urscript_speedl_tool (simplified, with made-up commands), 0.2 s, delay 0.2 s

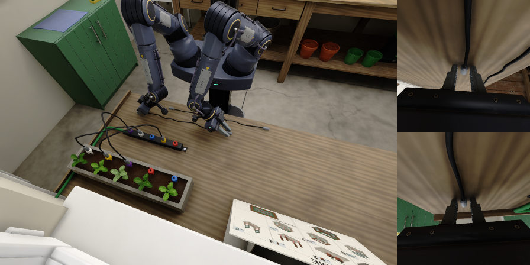R -361 761 653, -63 74 22, -33 0 -94, 24. L 90 761 492, 63 74 -24, 35 0 94, 24. Base. Camera 776, -5 84 54, 100 6 0

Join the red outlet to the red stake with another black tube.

right: speedl(in_tool([0.001, -0.001, -0.002, 0.01, -0.02, 0.00]), a=5)
right: rq_move(255)
left: speedl(in_tool([0.000, 0.000, 0.000, 0.01, 0.01, 0.01]), a=5)
left: rq_move(255)
set_base([0.000, 0.000, 0.00])
